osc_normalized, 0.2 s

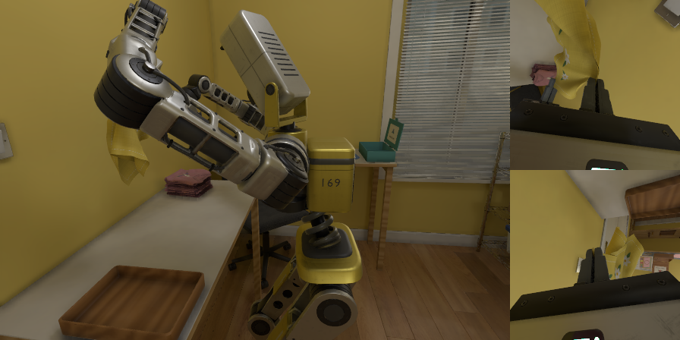R 453 -121 1183, 49 61 -62, -87 36 -33, 2. L 458 41 1303, 63 -35 -70, 78 25 58, 2. Base. Camera 16 755 1302, 14 -95 -29, -99 -14 -4

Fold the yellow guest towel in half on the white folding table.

[0.000, -0.013, -0.015, 0.000, 0.000, 0.000, 0.91, 0.000, 0.000, 0.000, 0.000, 0.000, 0.000, 0.90, 0.000, 0.000, 0.000]
